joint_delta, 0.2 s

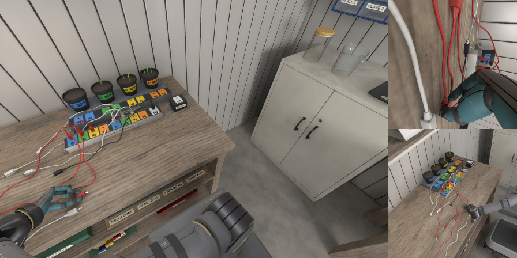R joints -98 66 -60 69 -4 77 40, 374 340 11, 1 -73 -68, 100 1 0, 3, tips 12 28 105, 13 50 106, 5 37 62. Torso joints 481. Base. Head -30 49. Camera 6 120 571, 57 -34 -75, -51 -86 0

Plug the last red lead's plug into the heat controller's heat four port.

R500500500501500500500497t502514494i503486493m500500498 B500500500
